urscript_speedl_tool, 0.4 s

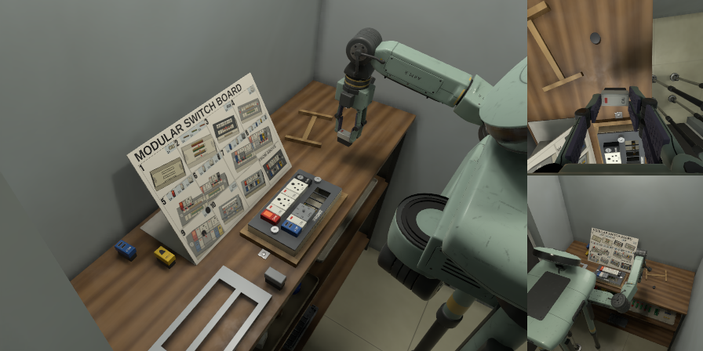R 243 638 863, 0 100 1, 75 1 -66, 44. Base. Camera 1566, 1 69 73, 100 -1 0

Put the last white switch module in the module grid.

speedl(in_tool([-0.239, 0.058, -0.001, 0.00, -0.01, -0.12]), a=5)
rq_move(185)
set_base([0.000, 0.000, 0.000])
